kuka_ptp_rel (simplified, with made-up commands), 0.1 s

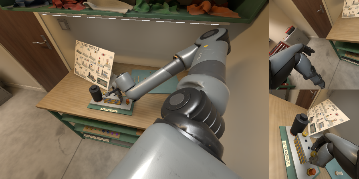R joints 44 99 -78 142 25 -61 102, 455 -293 119, 0 -1 -100, 94 -34 0, 25, tips 15 25 123, 25 66 124, 6 68 124, -13 42 58. L joints 20 47 -6 128 39 -97 36, 542 272 254, 0 0 -100, -100 0 0, 96, tips 17 13 122, 29 -106 123, 6 -107 125, -18 -107 121. Torso joints 730. Base. Head -48 48. Camera 103 -59 623, 45 -50 -74, -74 -67 0

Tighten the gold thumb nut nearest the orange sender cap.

R: PTP_REL {A1 -0.51, A2 1.96, A3 -0.15, A4 -1.46, A5 0.94, A6 9.09, A7 -8.67}
R: GRIP(27.0)
R: SET_ring({ring_x 0.1, ring_y -0.3, ring_z 1.0})
L: PTP_REL {A1 0.07, A2 -0.01, A3 -0.06, A4 -0.07, A5 -0.01, A6 0.01, A7 0.00}
